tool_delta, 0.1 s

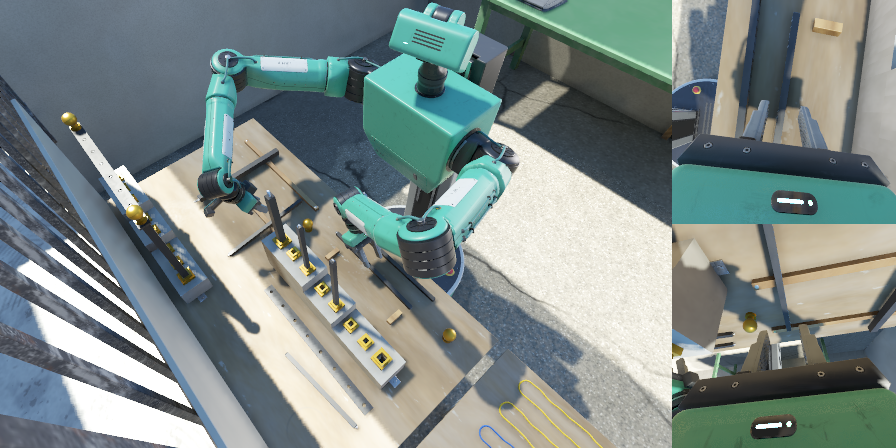R -267 978 716, 36 88 31, -66 0 75, 40. L 75 1054 561, 32 86 -39, -77 0 -63, 40. Base. Camera 1121, -3 84 55, 100 3 0

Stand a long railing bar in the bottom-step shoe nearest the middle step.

R517501502500489500500 L500500500500500500500 B500500500
